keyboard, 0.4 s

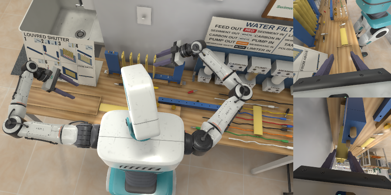R 61 1114 746, -76 64 12, -16 -1 -99, 49. L -400 1194 596, 66 75 -11, -15 0 -99, 70. Base. Camera 2106, 0 91 42, 100 0 0

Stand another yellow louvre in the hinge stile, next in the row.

R> f7 x11
